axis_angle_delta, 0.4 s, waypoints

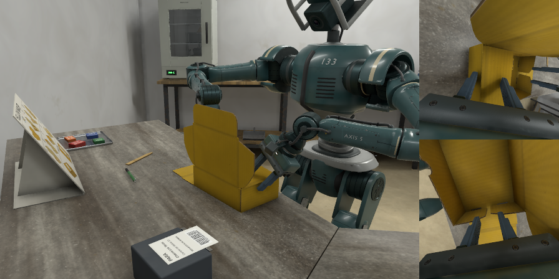R 441 -117 75, -1 1 -100, 100 5 -1, 37. L 434 95 78, 29 -53 -79, -13 -84 52, 49. Base. Camera 1037 750 466, -54 -79 -30, -82 57 -1

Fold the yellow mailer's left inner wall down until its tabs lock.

right position: -0.2 -0.2 -1.1; rotation: -0.57 0.82 -0.04 0.7; gripper: 3.9
left position: 0.3 -0.4 -0.4; rotation: 0.91 -0.37 0.20 5.1; gripper: 4.9
base: 0.0 0.0 0.0
